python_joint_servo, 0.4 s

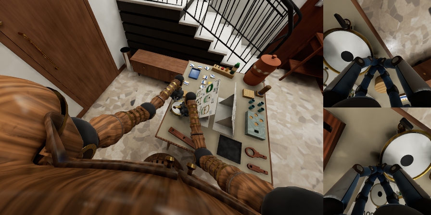R joints -20 15 1 83 0 -98 44, 619 -52 76, 0 0 -100, 91 -41 0, 6, tips 0 -13 178, 13 -2 178, -1 12 178, -14 2 179. L joints -6 37 -17 51 10 -86 -66, 770 70 77, 0 0 -100, -8 100 0, 9, tips 0 15 178, 12 1 178, -2 -14 178, -13 -1 178. Torso joints 540. Base. Camera 103 20 1018, 48 15 -86, 29 -96 0
right.servo_j([-0.352, 0.254, 0.012, 1.456, -0.008, -1.711, 0.766])
right.gripper.move(0.006)
right.move_thumb(0.000, -0.013, 0.178)
right.move_index(0.013, -0.002, 0.178)
right.move_middle(-0.001, 0.012, 0.178)
right.move_ring(-0.014, 0.002, 0.179)
left.servo_j([-0.108, 0.638, -0.294, 0.885, 0.170, -1.499, -1.157])
left.gripper.move(0.009)
left.move_thumb(0.000, 0.015, 0.178)
left.move_index(0.012, 0.001, 0.178)
left.move_middle(-0.002, -0.014, 0.178)
left.move_ring(-0.013, -0.001, 0.178)
torso.move(0.540)
base.move(0.000, 0.000, 0.000)

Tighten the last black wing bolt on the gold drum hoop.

right.servo_j([-0.432, 0.254, 0.109, 1.461, -0.037, -1.710, 1.520])
right.gripper.move(0.000)
right.move_thumb(0.000, -0.002, 0.172)
right.move_index(-0.003, 0.004, 0.168)
right.move_middle(0.000, -0.003, 0.169)
right.move_ring(0.004, -0.004, 0.168)
left.servo_j([-0.044, 0.654, -0.437, 0.888, 0.257, -1.493, -1.885])
left.gripper.move(0.000)
left.move_thumb(0.000, 0.004, 0.172)
left.move_index(-0.002, -0.004, 0.170)
left.move_middle(0.002, 0.001, 0.169)
left.move_ring(0.003, 0.005, 0.168)
